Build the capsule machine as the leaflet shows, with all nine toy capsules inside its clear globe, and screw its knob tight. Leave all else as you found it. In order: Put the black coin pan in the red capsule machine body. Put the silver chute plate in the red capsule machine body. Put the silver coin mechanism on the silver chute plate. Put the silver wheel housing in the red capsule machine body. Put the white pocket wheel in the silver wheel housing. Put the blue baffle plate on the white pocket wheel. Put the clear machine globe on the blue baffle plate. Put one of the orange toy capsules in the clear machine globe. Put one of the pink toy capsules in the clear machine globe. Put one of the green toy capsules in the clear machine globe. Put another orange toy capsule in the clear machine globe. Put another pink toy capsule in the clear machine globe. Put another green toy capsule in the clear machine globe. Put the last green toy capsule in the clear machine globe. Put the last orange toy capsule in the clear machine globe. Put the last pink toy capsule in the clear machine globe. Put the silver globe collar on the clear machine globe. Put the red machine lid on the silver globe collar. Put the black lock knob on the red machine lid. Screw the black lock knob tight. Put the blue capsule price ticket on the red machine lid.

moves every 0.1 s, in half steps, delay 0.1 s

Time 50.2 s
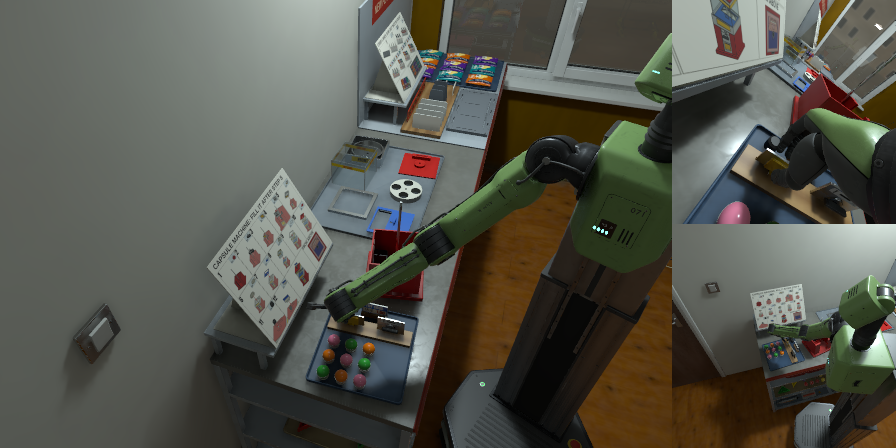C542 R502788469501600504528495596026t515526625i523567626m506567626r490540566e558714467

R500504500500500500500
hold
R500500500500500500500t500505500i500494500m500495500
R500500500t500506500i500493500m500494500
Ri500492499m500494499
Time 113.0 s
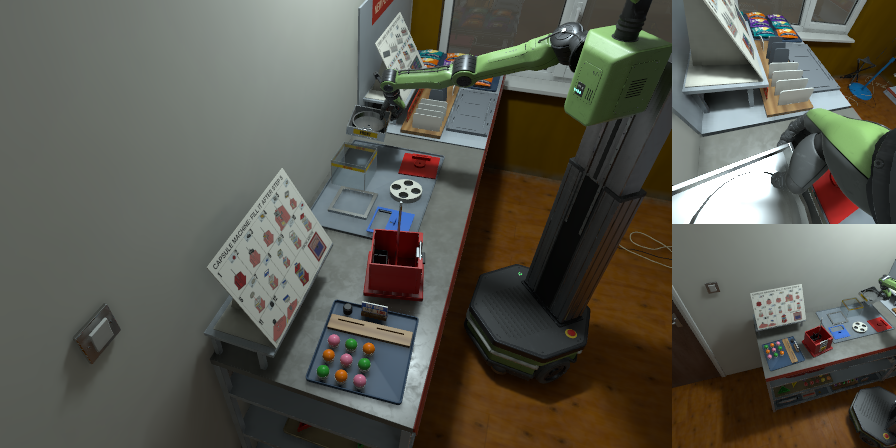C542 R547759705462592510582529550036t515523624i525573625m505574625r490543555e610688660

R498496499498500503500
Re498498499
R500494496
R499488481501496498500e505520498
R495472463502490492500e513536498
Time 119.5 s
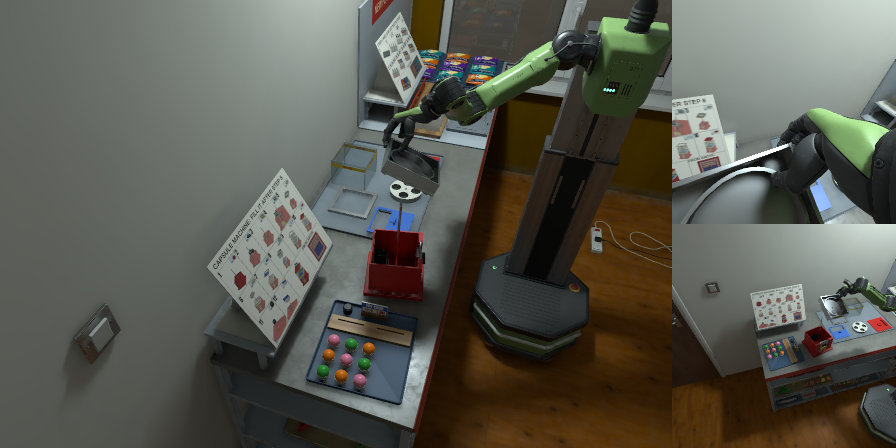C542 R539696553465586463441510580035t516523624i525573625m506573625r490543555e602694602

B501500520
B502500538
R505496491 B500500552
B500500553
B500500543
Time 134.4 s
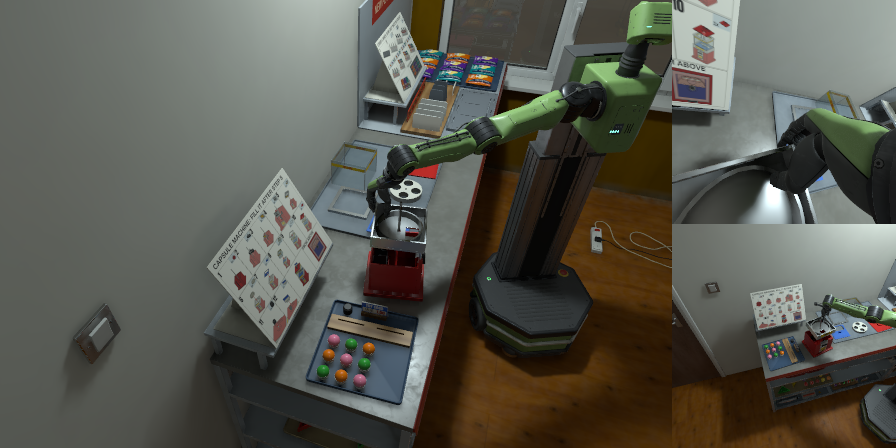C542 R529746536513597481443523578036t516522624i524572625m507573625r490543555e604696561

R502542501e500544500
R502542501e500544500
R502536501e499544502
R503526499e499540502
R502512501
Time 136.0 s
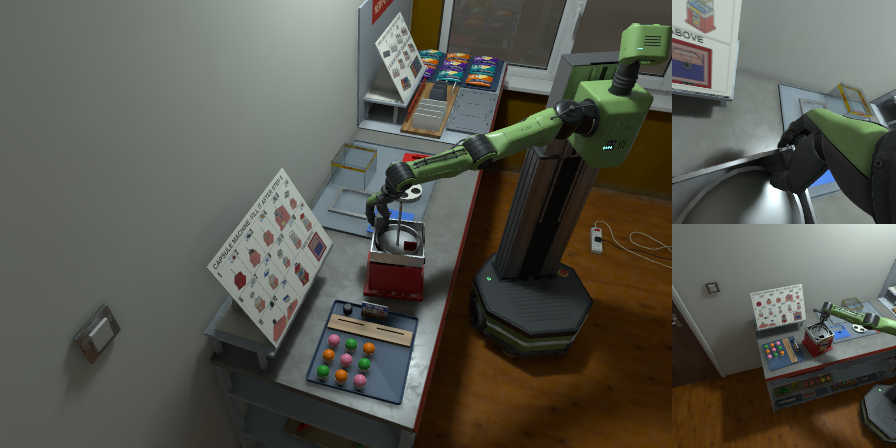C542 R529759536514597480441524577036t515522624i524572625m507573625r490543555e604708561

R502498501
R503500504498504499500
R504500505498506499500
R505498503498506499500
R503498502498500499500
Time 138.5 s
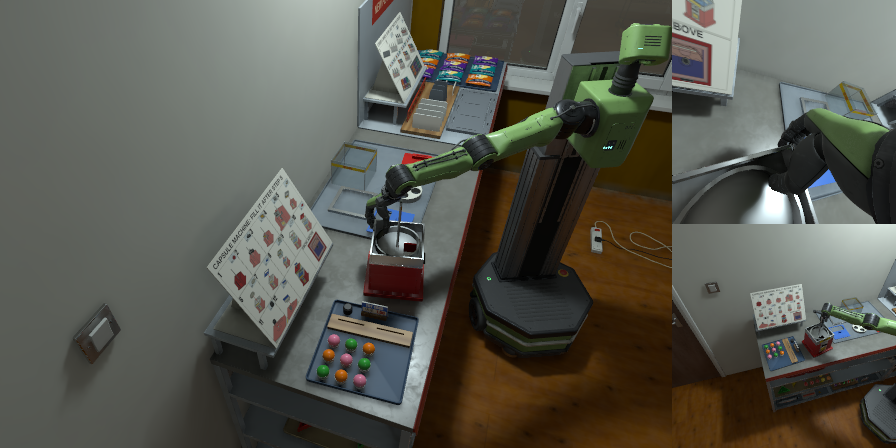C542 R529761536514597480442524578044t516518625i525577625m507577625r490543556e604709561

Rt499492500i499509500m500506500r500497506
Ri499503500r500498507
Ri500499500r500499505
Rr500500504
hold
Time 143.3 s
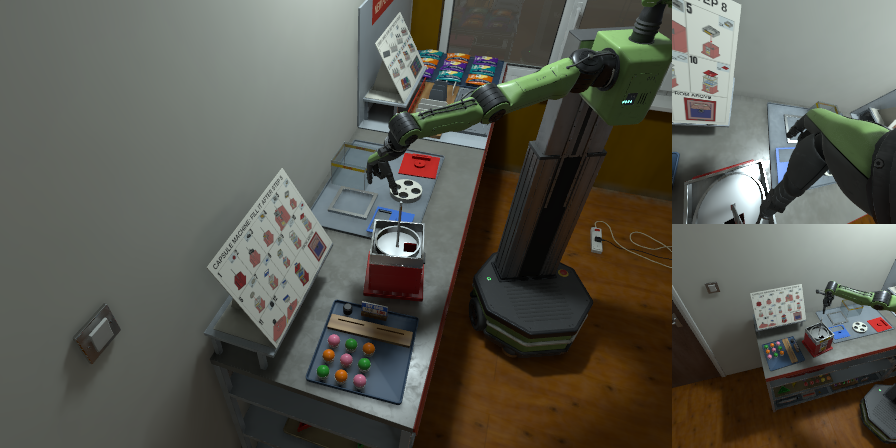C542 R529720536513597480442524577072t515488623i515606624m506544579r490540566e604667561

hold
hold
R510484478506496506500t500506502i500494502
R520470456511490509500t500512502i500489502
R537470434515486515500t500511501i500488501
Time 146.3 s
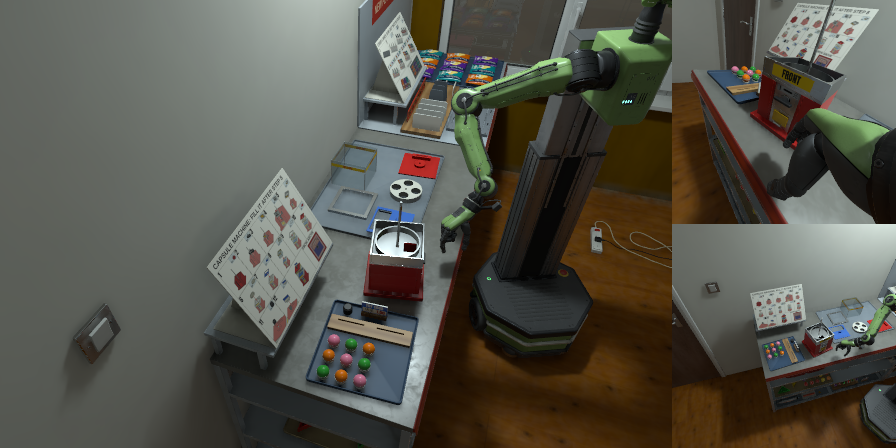C542 R591784533505594467403496476036t515511625i515582626m506543574r490540566e603694612

R503512515
R502504505501498498500
hold
hold
hold
B500500493
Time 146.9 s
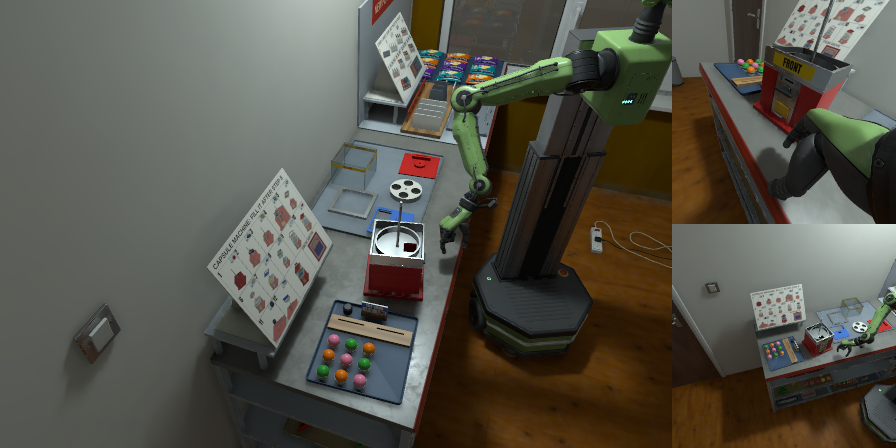C542 R592786535509594467404499473036t515511625i515582626m506543574r490540566e603693613

B500500481
R499500502 B500500467
R498500503 B500500454
B500500443
R499498502 B500500434
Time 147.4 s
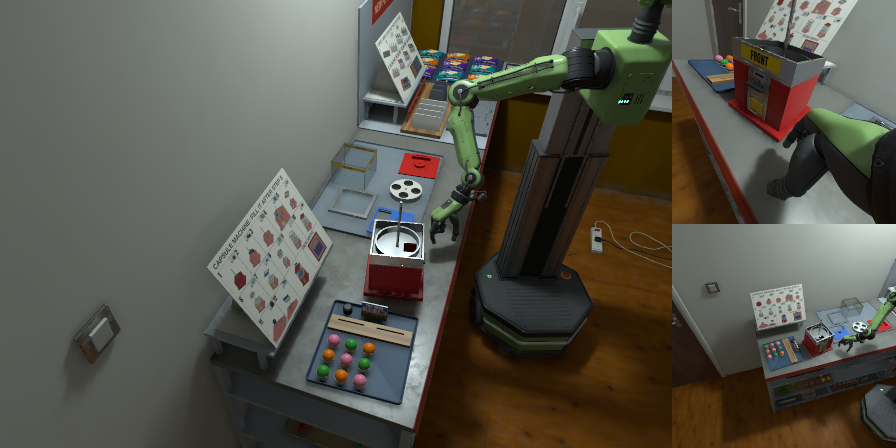C542 R582786552504594467401499486036t515511625i515582626m506543574r490540566e603693628

R499498502 B500500428
B500500424
R502500501 B500500422
B500500423
B500500426
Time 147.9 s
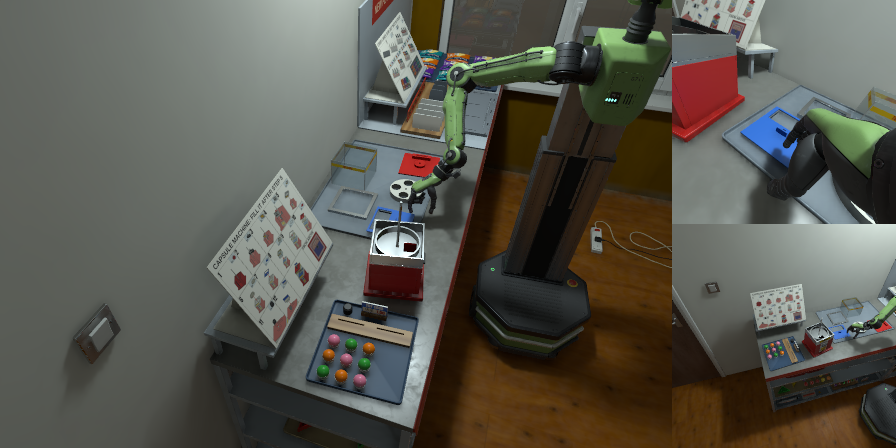C542 R569786593495594467401500513036t515511625i515582626m506543574r490540566e609692660

B500500432
B500500440
B500500450
B500500462
R499500497 B500500476
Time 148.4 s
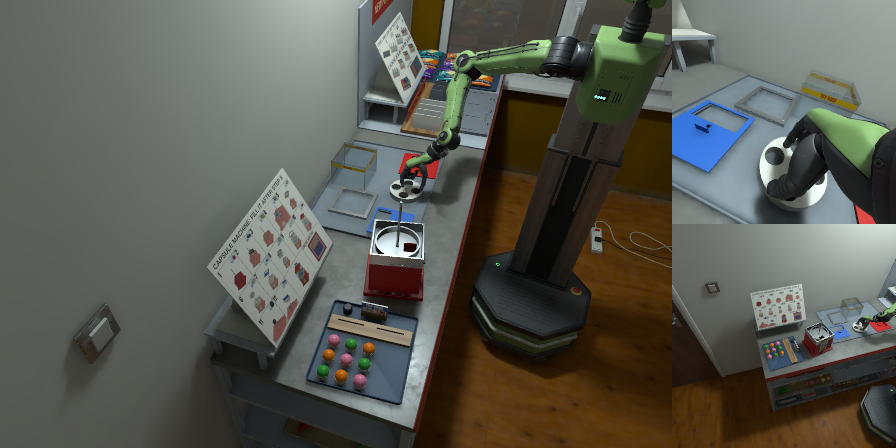C542 R567786625488594468406500533036t515511625i515582626m506543574r490540566e620692682

R500500496 B500500489
hold
hold
hold
hold
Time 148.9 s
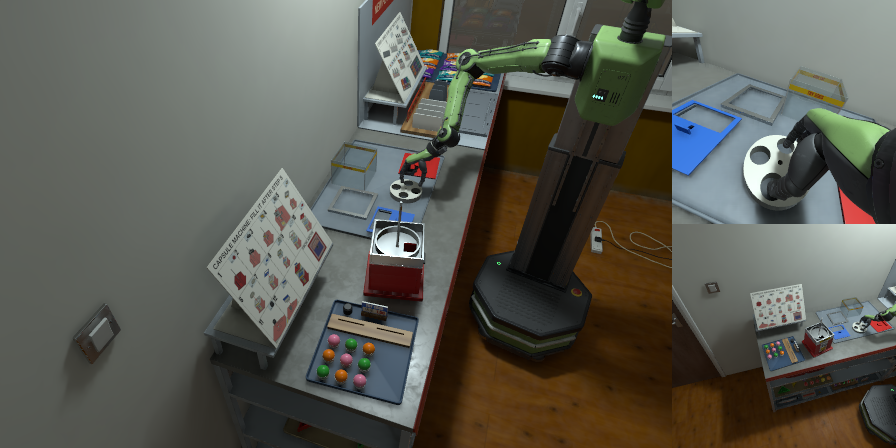C542 R567786627488594469406499535036t515511625i515582626m506543574r490540566e621693684

R487508507502498501500
R474518510505498503500
R477532508
R492540502503500499500
R498538499
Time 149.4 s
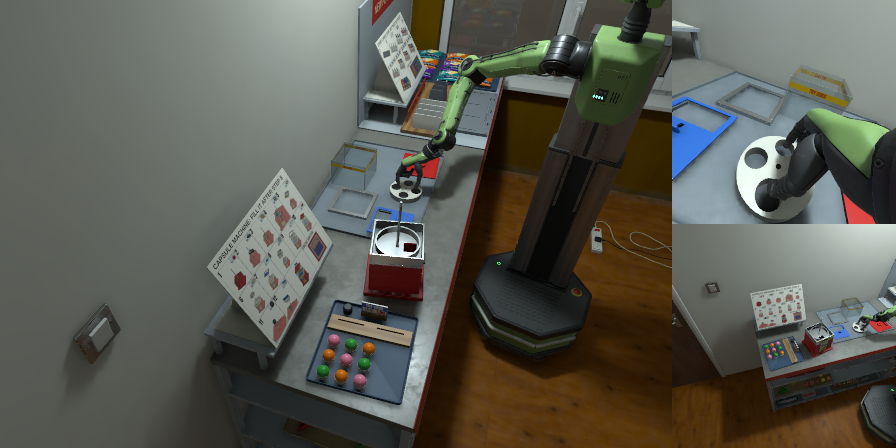C542 R563792629487595471406498534036t515511625i515582626m506543574r490540566e626702683

R499528497
R501516498500500500500
hold
hold
Rt500504500i500496500
Rt500505500i500495500
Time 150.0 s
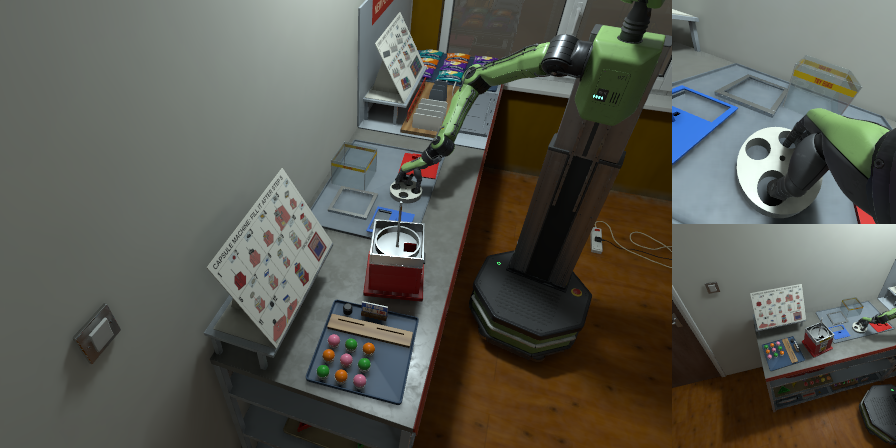C542 R563796628488595471406499534036t515512625i515582626m506543574r490540566e629707681

Ri500495500
Rt500504500i500495500
Rt500504500i500495500
Rt500504500i499500500
Rt500504500i500502500
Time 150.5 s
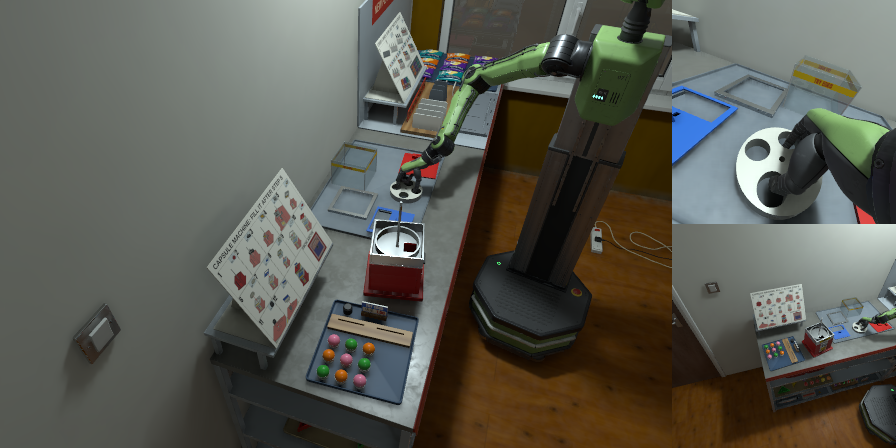C542 R563796629488595471406499534026t515518625i515575626m506543574r490540566e629707681

R501500498500500500500t500505500
Rt500503499i500495499
Rt500508498i500489498m500500498r500500498
Rt501512497i502484497m500500497r500500497
Rt501514497m500500497r500500497
Rt501514497i502486498m500500497r500500497
Rm500500497r500500497
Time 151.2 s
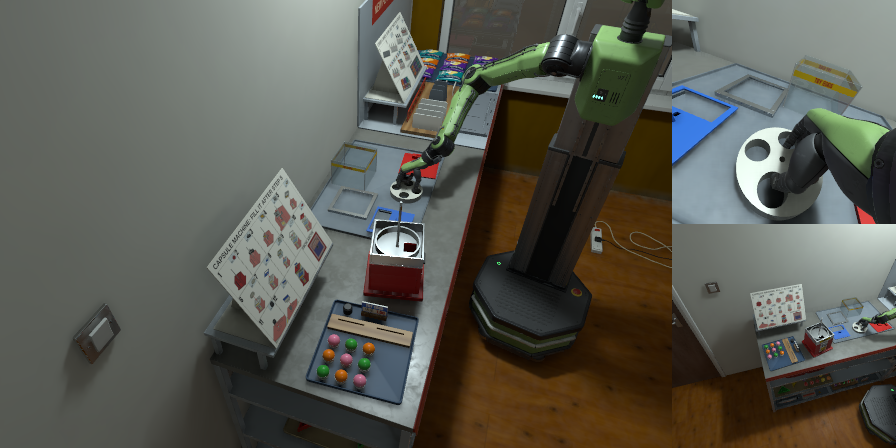C542 R563796628488595471406499534022t515522624i516574625m506543571r490540563e629707681

Rm500500497r500500497
Ri501486497m500500497r500501497
hold
R500498500m500500497r500501498
R500488500e500488500
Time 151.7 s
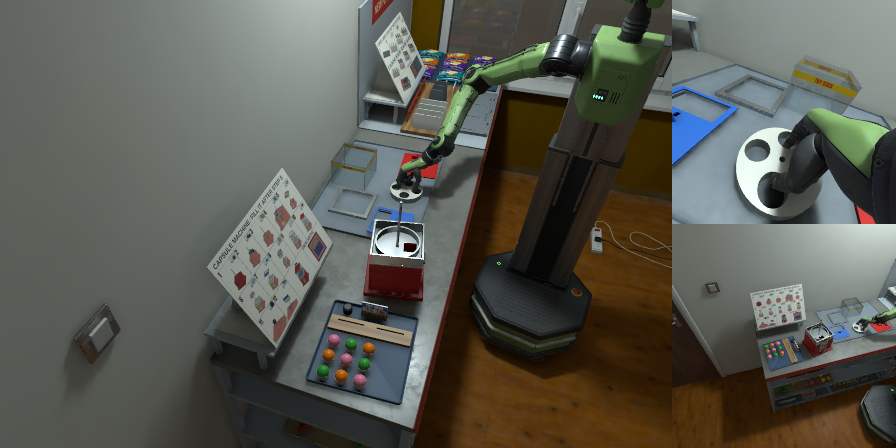C542 R563796628488595471406499534022t515522624i515574625m506543567r490541558e629707681

R502474501m500500497r500501498e500474500
R502464501e500464500
R502466501e500466500
R500476500m500502499r500501499e500478500
hold
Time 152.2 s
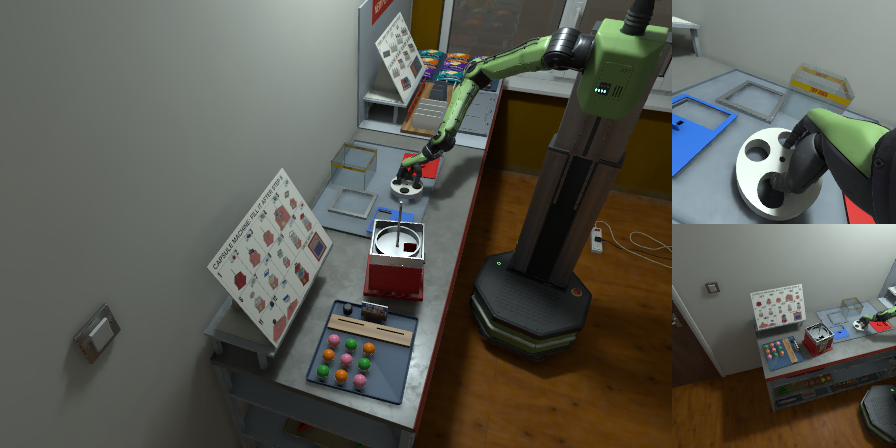C542 R563789629488595471406498534022t515522624i515574625m506543563r490542556e629699681

hold
hold
hold
R503484499
R503472499499500502500
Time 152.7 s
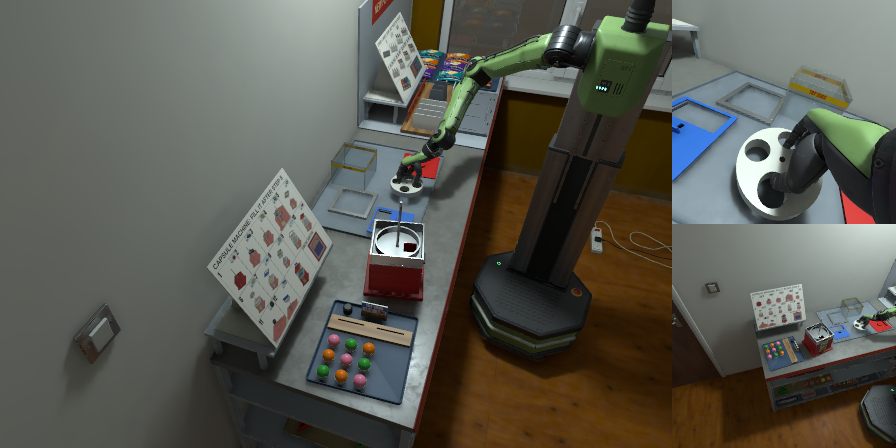C542 R563788629488595471406499534023t515522624i515574625m506545563r490543555e628698682

R502468497497496501500
R501474494497492501500
R500478488500486500500
R498478483502480501500
R496472475502472501500
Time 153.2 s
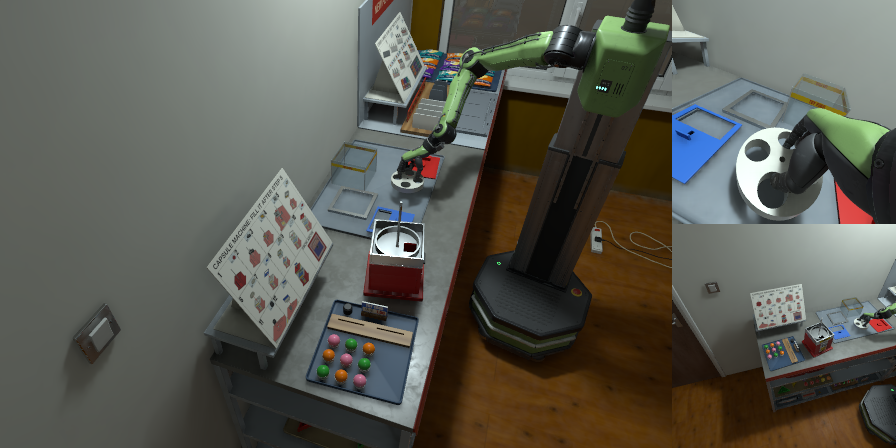C542 R563781627489595469404498527023t515522624i515574625m506545563r490543555e623689683

R494470469500466500500
R493468464500464500500
R492466461501464498500
R491464458500464500500
R489464457500464500500
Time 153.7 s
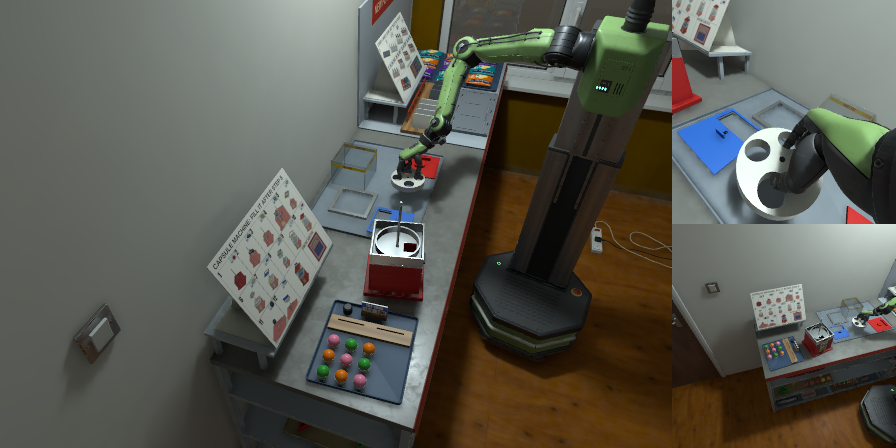C542 R562773618499595468400498497023t515522624i515574625m506545563r490543555e613676679

R489464457500464500500
R490464456500464500500
R490464453500464500500
R488462452500466500500
R490460453500464500500
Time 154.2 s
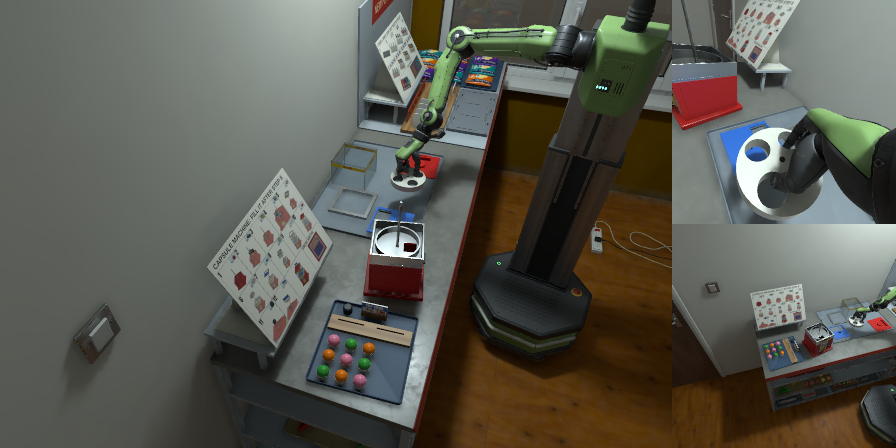C542 R560764606510595470406498465023t515522624i515574625m506545563r490543555e604665671

R491458454500464500500
R491454454500464500500
R493452455500464500500
R495450456500464500500
R497448457500466500500
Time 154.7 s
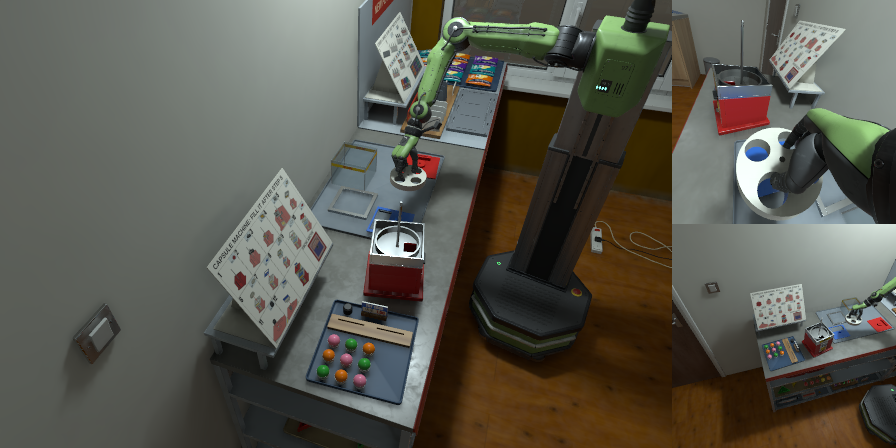C542 R558753595519595475423499436023t515522624i515574625m506545563r490543555e598654661

R497446457500466500500
R498444458500464500500
R502440460498464499500
R504436461498464499500
R507432463498464499500
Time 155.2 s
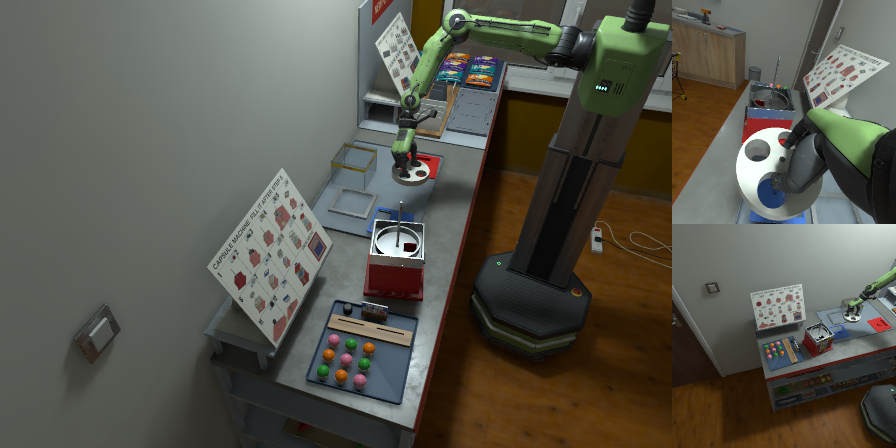C542 R558738584526595482447499415023t515522624i515574625m506545563r490543555e595644651

R511430467497464496500
R517426473496468491500t502514497
R523422479494470485500
R527430488495476481500
R529440498496484479500
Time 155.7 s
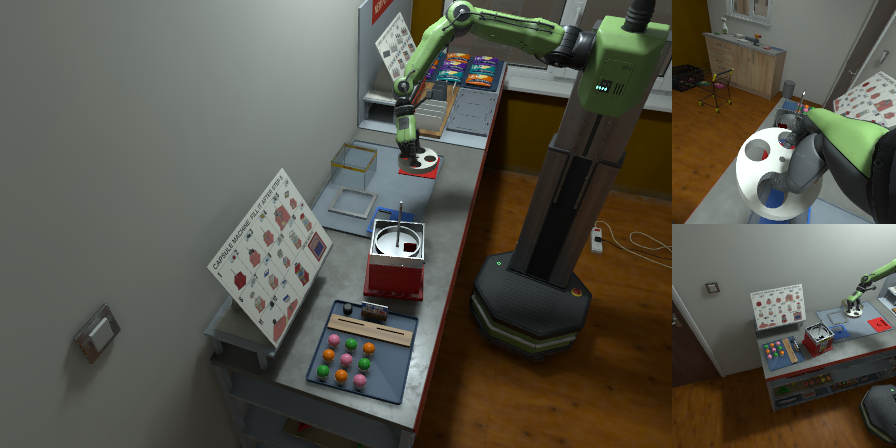C542 R562719577537592488474498403023t515522624i515574625m506545563r490543555e594636644

R524454502495490481500
R519466504494492485500
R512482502498496492500
hold
hold
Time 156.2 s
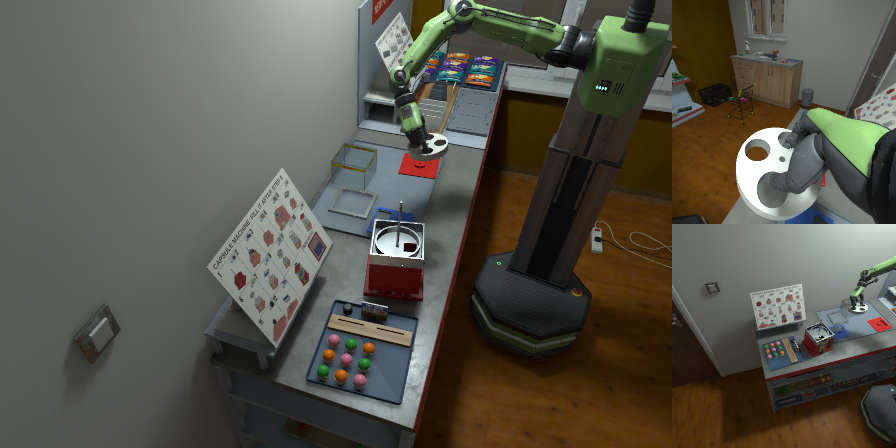C542 R567710577549586489482498402023t516522624i515574625m506545563r490543555e595635645

hold
B500500505
B500500519
B500500538
R502498497 B500500552
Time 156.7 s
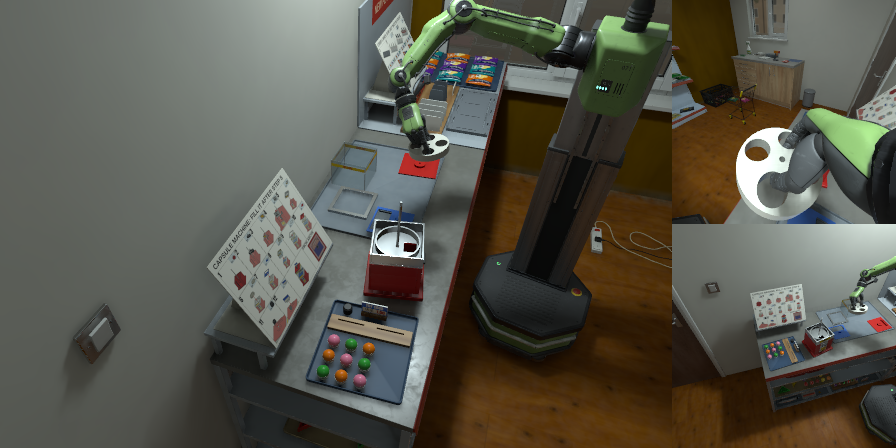C542 R569710573550586490485498401023t516522624i515574625m506545563r490543555e594635639

R502498492 B500500556
R503498495 B500500548
R502498501 B500500531
B502500511
R498500508 B512500500
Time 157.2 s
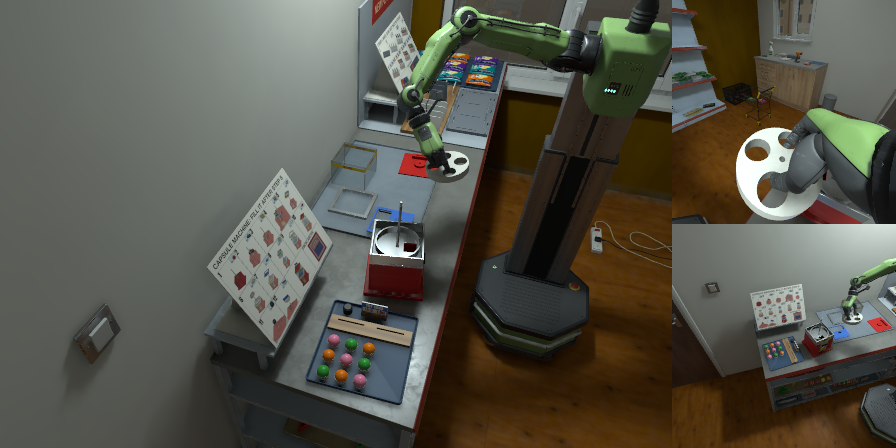C542 R579710548550586499501498400023t516522624i515574625m506545563r490543555e592635620

R497500505 B528500497
B543500498
B553500499
B558500499
B557500499
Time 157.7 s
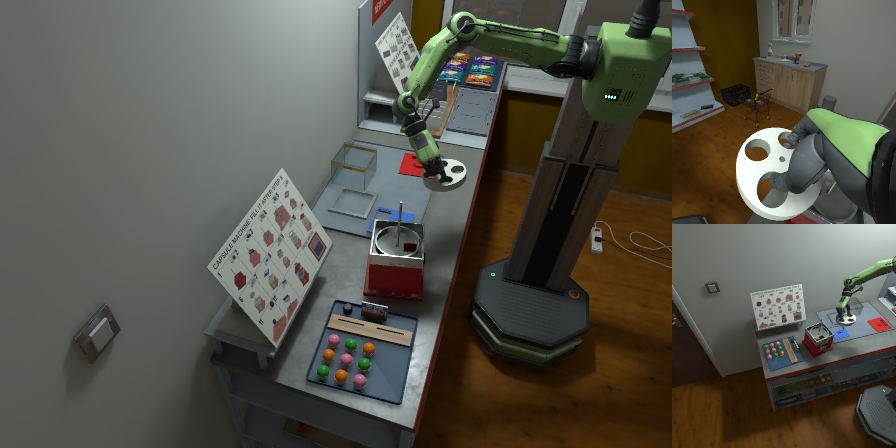C542 R571710531551586498500498400023t516522624i515574625m506545563r490543555e585635600

B550500499
B538500499
B522500499
hold
hold
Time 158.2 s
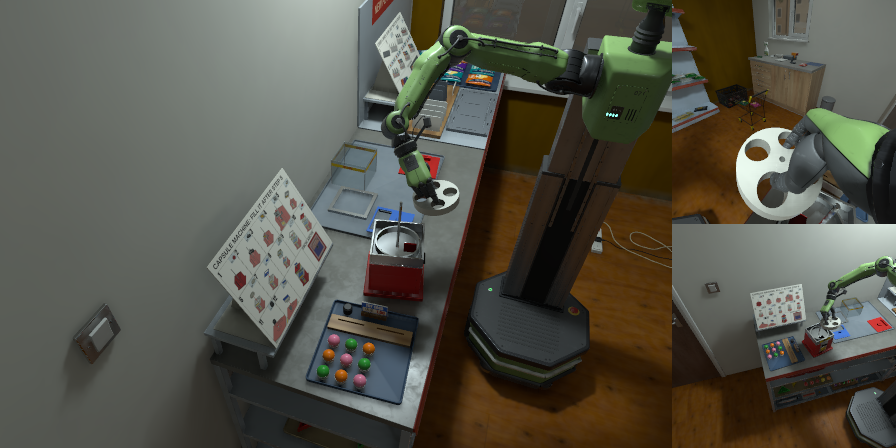C542 R563711512551586499500498400023t516522624i515574625m506545563r490543555e579635585

hold
hold
hold
hold
hold
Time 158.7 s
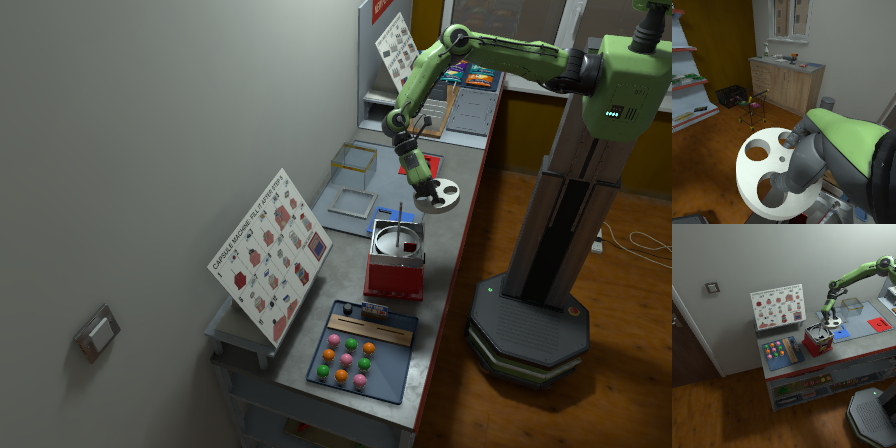C542 R564710513551586498500498400023t516522624i515574625m506545563r490543555e579635585

hold
hold
R500494500
R499486497e500486500
R501484498e500484500
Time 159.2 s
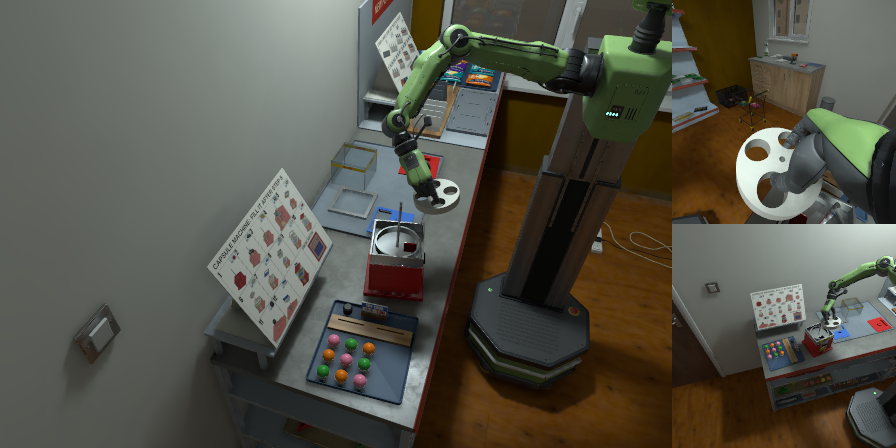C542 R564709514550586498500498400023t516522624i515574625m506545563r490543555e579633585

R502490501
hold
hold
hold
R483506502500504504500
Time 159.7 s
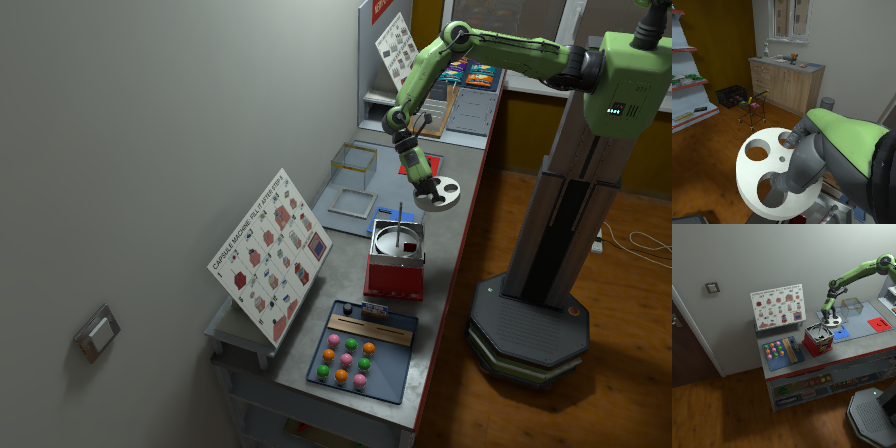C542 R564708514550586498500498400023t516522624i515574625m506545563r490543555e579632585

R464512507499508511500
R449516513498510515500
R444518514497510517500
R444516514499510518500
R449514513500510516500
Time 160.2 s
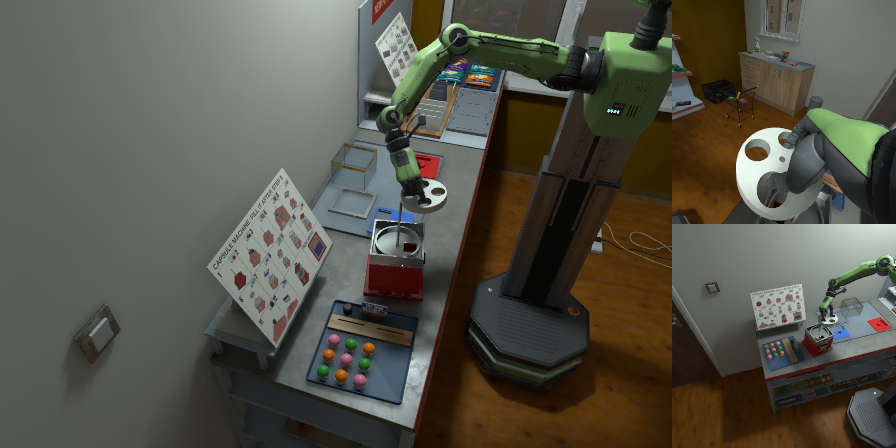C542 R553712516540591493492496400023t516522624i515574625m506545563r490543555e578635586

R458510513499508513500
R466508511500506512500
R472506509501506510500
R480504507501504507500
R489502503
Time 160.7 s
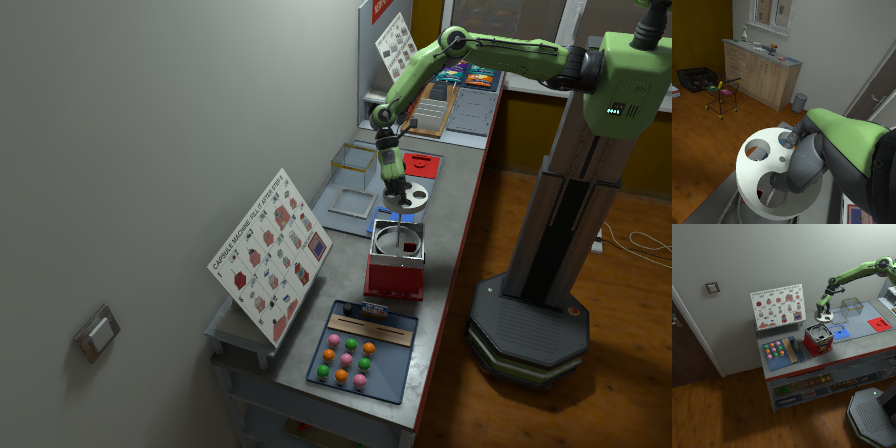C542 R542714519530595491487495401023t516522624i515574625m506545563r490543555e578636587

hold
hold
hold
R500498496502502501500
R501500494503504499500
R501500494
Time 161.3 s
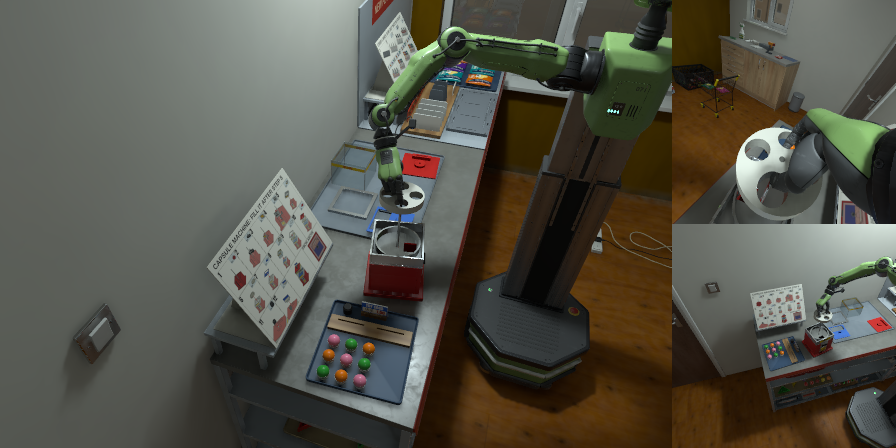C542 R541715519529595492485496401023t516522624i515574625m506545563r490543555e578636586

hold
hold
hold
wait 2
R500502500t500513497
R500504500
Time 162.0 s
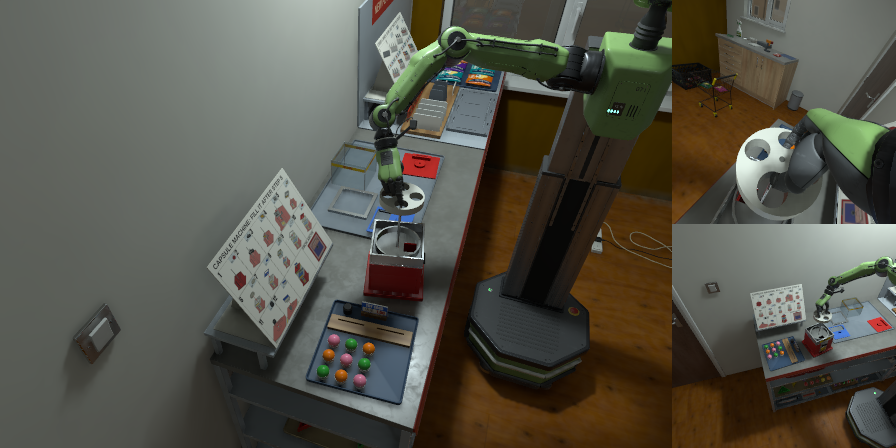C542 R541715518529595492484496401023t515522624i515573625m506545563r490543555e578636586

R500506500
R501506498e499504497
R503508499e499508497
R500508500e501510498
R500506500e501508498
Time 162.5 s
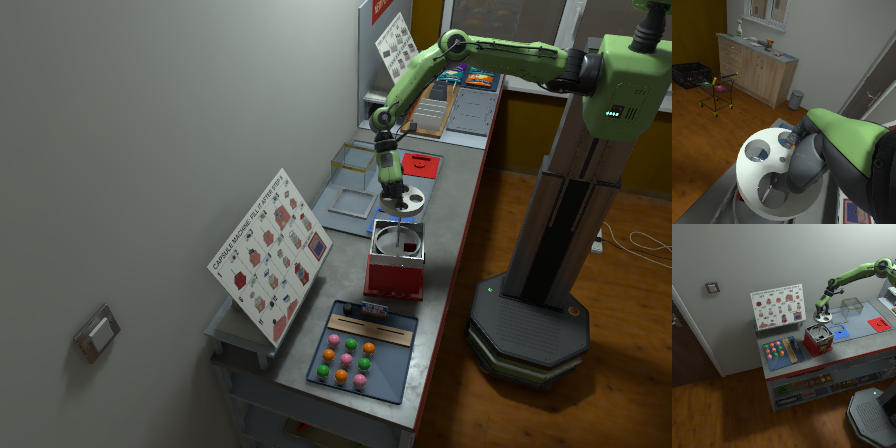C542 R541717518529595492484496401023t515522624i515573625m506545563r490543555e578638586

R500508500e501508498
R500508500e501508498
R500508500e501508498
R501508498e501506498
R501506498t502514497
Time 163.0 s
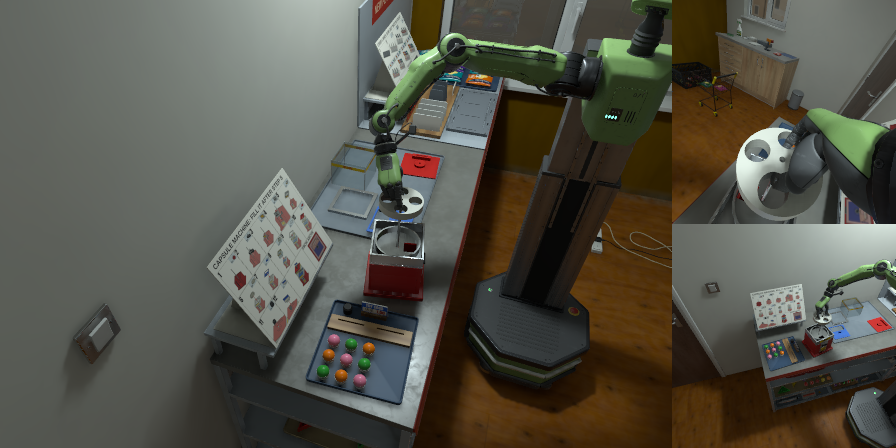C542 R541719518529595492484496401023t515522624i515573625m506545563r490543555e578641586

R502506501
R502504501
R500504500e499504497
R500498500e500500500
Re500498500
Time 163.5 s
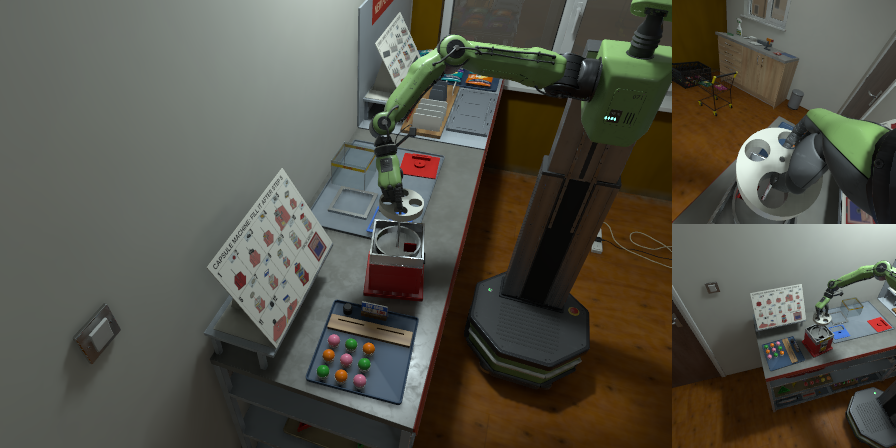C542 R541721518529595492484496401023t515522624i515573625m506545563r490543555e578642586

hold
hold
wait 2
R502500501
R502502501
hold
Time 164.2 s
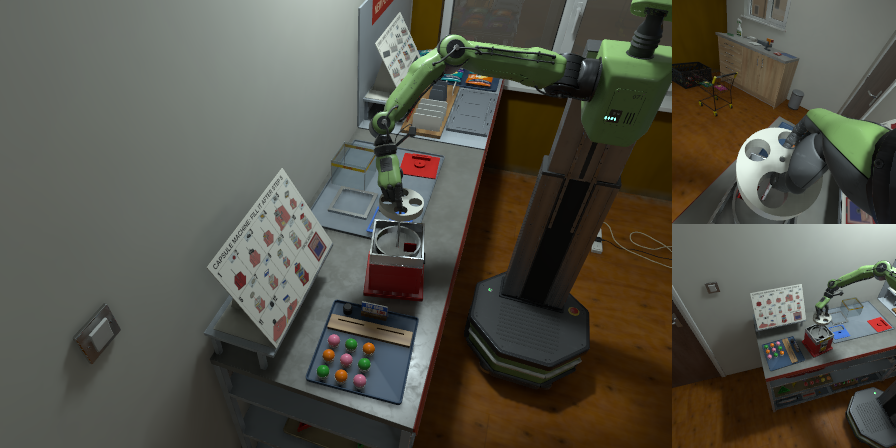C542 R541720518529595492484496401023t515522624i515574625m506545563r490543555e578642586

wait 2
R500500500
R500502500
R502504501
R500504500
R500506500
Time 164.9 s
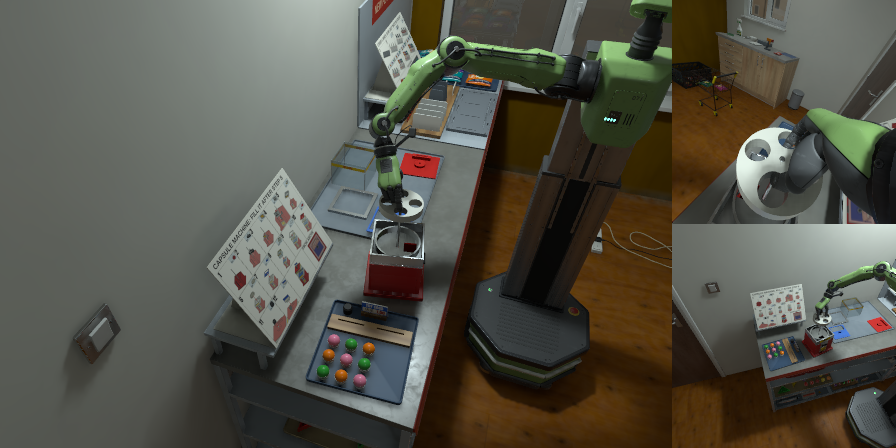C542 R541721518529595492484496401023t515522624i515574625m506545563r490543555e578642586

R502506501
R501506498
Rt501512498i501485497
hold
R502498501
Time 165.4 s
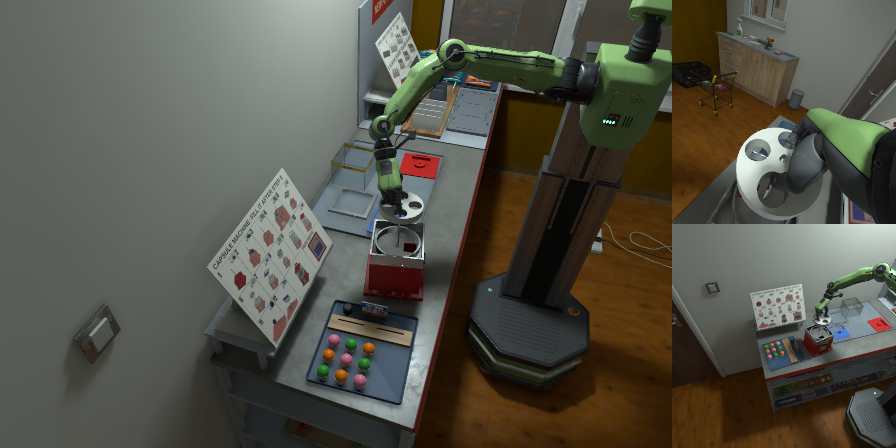C542 R541723518529595492484496401023t515521624i515573625m506545563r490543555e578644586

hold
hold
R502502501
R502510501e500510500
R502526501e500524500
R500540500e500540500
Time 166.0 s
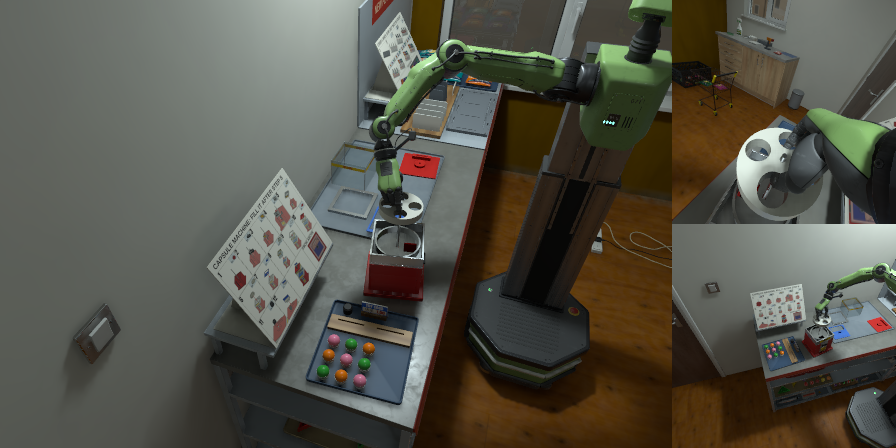C542 R542725518529595492484496401023t515522624i514574625m506545563r490543555e578646586

R500552500e500548500
R500556500e499550502
R500554500e499548502
R500550500e500548500
R500548500e500546500
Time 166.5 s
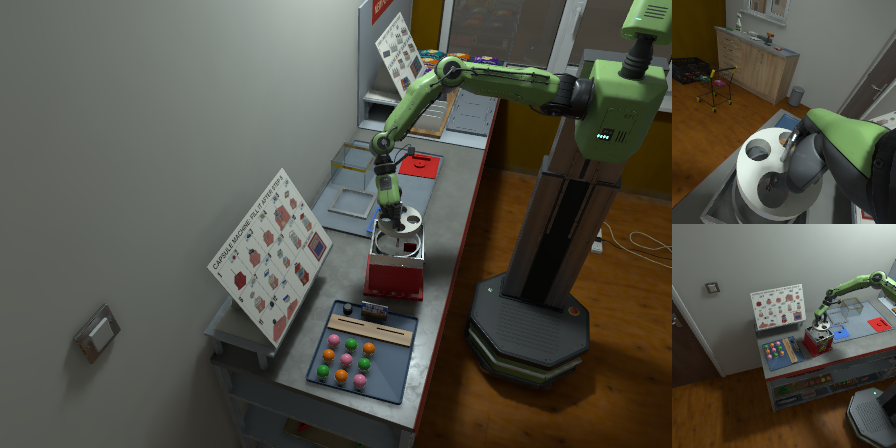C542 R542739518528596492484496401023t515522624i514574625m506545563r490543555e578659586

R500546500e500546500
R500546500e500546500
R500546500e500546500
R500544500e500546500
R500536500e501544498
